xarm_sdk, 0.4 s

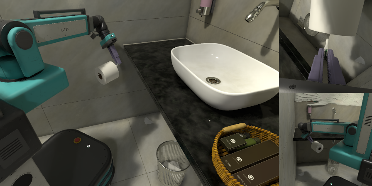R 556 -88 721, -13 -55 -83, 25 79 -56, 9. Camera -240 -675 1195, 71 39 -59, 48 -88 -1
arm.set_servo_cartesian([555.7, -87.8, 720.9, -145.9, 2.0, 164.0])
arm.set_gripper_position(63)

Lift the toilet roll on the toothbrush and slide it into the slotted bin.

arm.set_servo_cartesian([555.6, -87.7, 683.9, -145.9, 1.8, 164.0])
arm.set_gripper_position(0)
